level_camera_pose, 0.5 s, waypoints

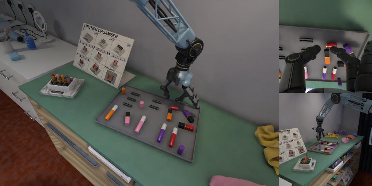R 212 503 573, -1 100 0, 93 1 -37, 27, tips 0 -26 176, 30 119 162, 0 24 178, -30 125 157. Camera 581, 5 65 76, 100 -8 0
R553626393499600500593501463027t500500500i500500500m500500500r500500500

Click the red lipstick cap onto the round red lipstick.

R555627391499600498558499419027t500501500i500506494
